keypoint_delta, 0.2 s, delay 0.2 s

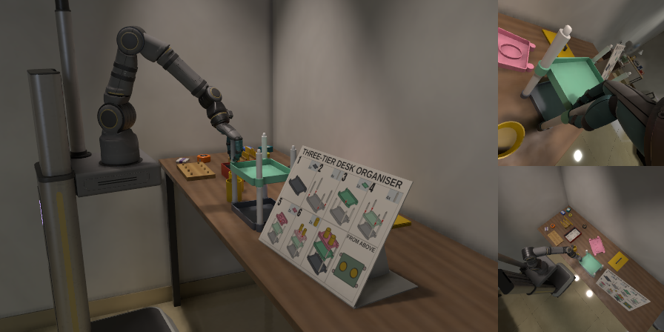R -56 397 1589, 0 100 0, 66 0 -75, 12, tips 13 26 105, 18 50 105, 3 51 106. Base. Camera 580, 0 26 97, 100 2 0

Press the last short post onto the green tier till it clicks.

R500437501494499505506499492t500496499i500505499m500506500
